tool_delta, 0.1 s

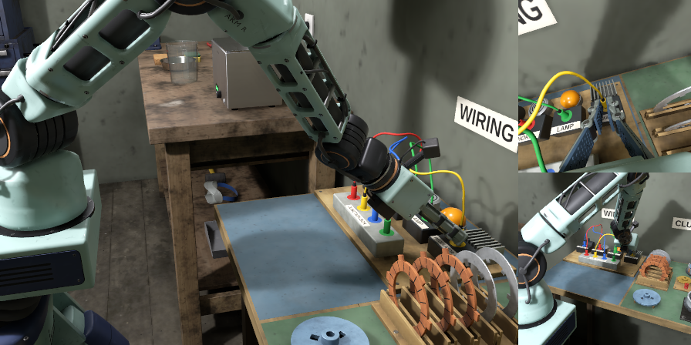R 325 446 777, 73 66 18, 24 0 -97, 11. Base. Camera 516, 0 39 92, 100 1 0

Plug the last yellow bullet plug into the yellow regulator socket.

R489500507500498500489
